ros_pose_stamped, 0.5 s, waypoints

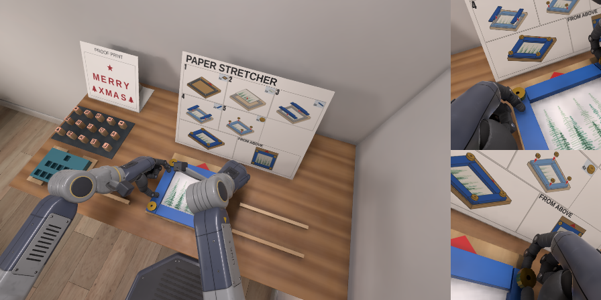R 483 -60 836, 0 0 -100, 97 -25 0, 8, tips 11 32 107, 24 64 109, 7 45 70, -10 41 62, -22 41 56. L 411 125 846, -1 -43 -90, -100 -1 1, 44, tips 15 -8 123, 15 -90 124, 7 -43 74, -10 -40 66, -21 -39 59. Base. Camera 261 -104 1470, 45 12 -88, 33 -94 4
right_pose: {position: {x: 0.4828, y: -0.0602, z: 0.8357}, orientation: {x: 0.792, y: 0.610, z: 0.000, w: 0.000}}
right_gripper: {position: 0.0079}
right_thumb: {thumb_x: 0.0112, thumb_y: 0.0319, thumb_z: 0.1071}
right_index: {index_x: 0.0237, index_y: 0.0644, index_z: 0.1092}
right_middle: {middle_x: 0.0066, middle_y: 0.0451, middle_z: 0.0697}
right_ring: {ring_x: -0.0098, ring_y: 0.0414, ring_z: 0.0619}
right_little: {little_x: -0.0216, little_y: 0.0409, little_z: 0.0556}
left_pose: {position: {x: 0.4113, y: 0.1253, z: 0.8464}, orientation: {x: 0.695, y: -0.685, z: 0.151, w: 0.158}}
left_gripper: {position: 0.0436}
left_thumb: {thumb_x: 0.0151, thumb_y: -0.0082, thumb_z: 0.1232}
left_index: {index_x: 0.0151, index_y: -0.0901, index_z: 0.1238}
left_middle: {middle_x: 0.0066, middle_y: -0.0434, middle_z: 0.0737}
left_ring: {ring_x: -0.0103, ring_y: -0.0403, ring_z: 0.0657}
left_little: {little_x: -0.0214, little_y: -0.0393, little_z: 0.0595}
base: {forward: 0.0000, left: 0.0000, turn_left: 0.000}

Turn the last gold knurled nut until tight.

right_pose: {position: {x: 0.4842, y: -0.0603, z: 0.8346}, orientation: {x: 0.792, y: 0.610, z: 0.000, w: 0.000}}
right_gripper: {position: 0.0121}
right_thumb: {thumb_x: 0.0180, thumb_y: 0.0274, thumb_z: 0.1057}
right_index: {index_x: 0.0175, index_y: 0.0664, index_z: 0.1079}
right_middle: {middle_x: 0.0066, middle_y: 0.0451, middle_z: 0.0698}
right_ring: {ring_x: -0.0099, ring_y: 0.0413, ring_z: 0.0612}
right_little: {little_x: -0.0214, little_y: 0.0409, little_z: 0.0557}
left_pose: {position: {x: 0.4093, y: 0.1239, z: 0.8352}, orientation: {x: 0.696, y: -0.684, z: 0.147, w: 0.161}}
left_gripper: {position: 0.0456}
left_thumb: {thumb_x: 0.0121, thumb_y: -0.0082, thumb_z: 0.1242}
left_index: {index_x: 0.0136, index_y: -0.0940, index_z: 0.1239}
left_middle: {middle_x: 0.0066, middle_y: -0.0434, middle_z: 0.0738}
left_ring: {ring_x: -0.0104, ring_y: -0.0404, ring_z: 0.0656}
left_little: {little_x: -0.0212, little_y: -0.0385, little_z: 0.0595}
base: {forward: 0.0001, left: 0.0000, turn_left: 0.000}
